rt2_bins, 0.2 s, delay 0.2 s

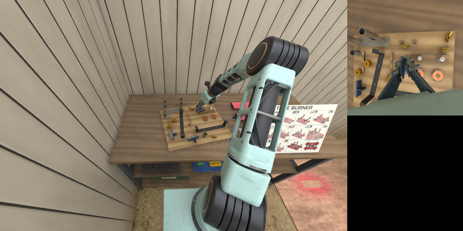R 640 -71 94, 31 25 -92, 46 -88 -8, 5. Base. Head -2 48. Camera -2 132 728, 66 -2 -75, -3 -100 0

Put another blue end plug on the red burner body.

0 136 100 130 118 140 64 255 128 128 128 128 128
